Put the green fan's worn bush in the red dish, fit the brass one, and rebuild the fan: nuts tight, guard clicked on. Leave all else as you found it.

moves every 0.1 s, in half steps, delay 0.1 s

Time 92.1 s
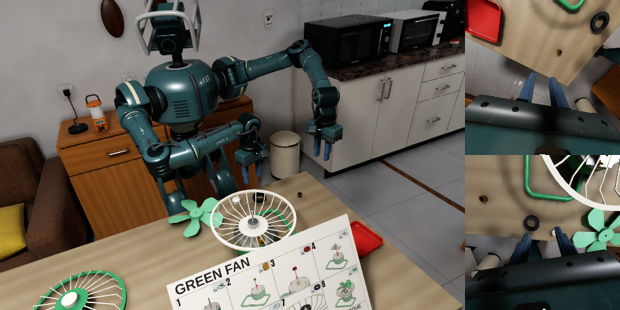C531 R502657469500600500423500436043e434614441 L563641472500600500438500578029e558571544

R448450421500534500495e436452462
R446460417500534500500e433462468
R444470416500534500495
R444480413499534502500
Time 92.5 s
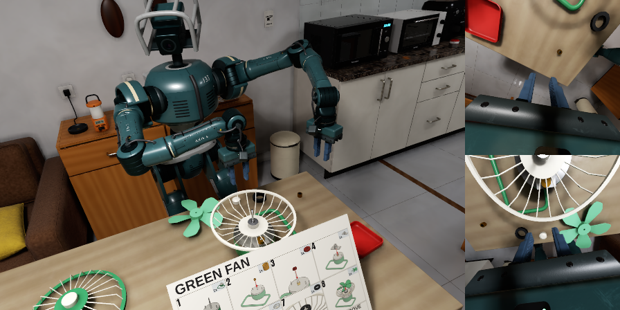C531 R489646449500600500408501460033e416605432 L563642472500600500438500578029e558571545

R442486409499534502494
R441494410500534500500
R442504412500534500495
R444522416500534500500
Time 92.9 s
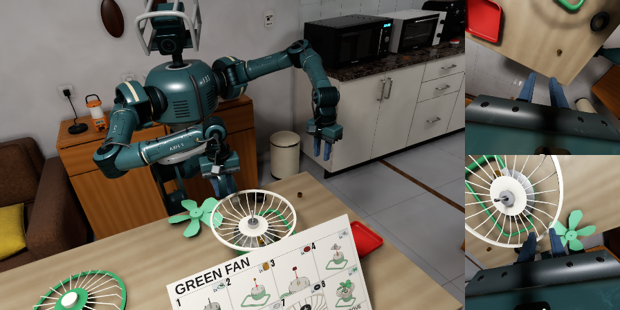C531 R478644432500600500402500482022e405605430 L563641472500600500438500578029e558571545

R449532425499532502500
R470524454499520502500
hold
R500502500
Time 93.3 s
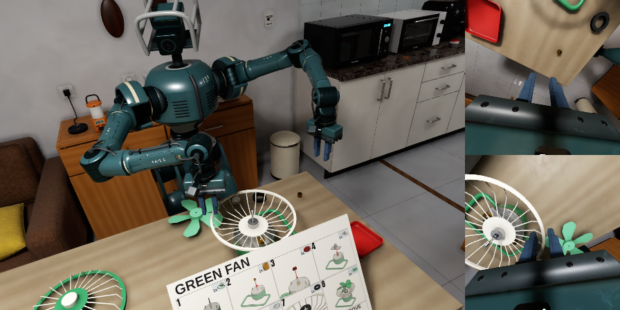C531 R469649419500600500400500501022e396607430 L563641472500600500438500578029e558571545

R502500501500500500500
R500504500
R499518502
R499536502
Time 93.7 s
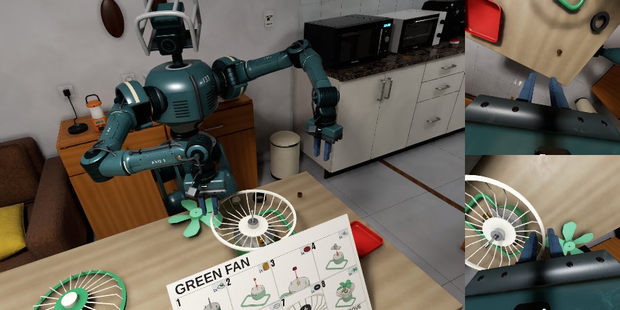C531 R469651419500600500400500501022e395607430 L563641472500600500438500578029e558571544

R499540502e496512502
R500532500e499508502
R500518500e497502500
hold
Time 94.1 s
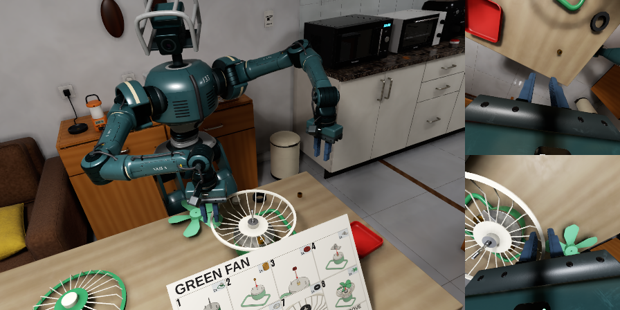C531 R469657420500600500400500501022e395609430 L563641472500600500438500578029e558571544

hold
R502500501500498500478
hold
R500500500500500500500
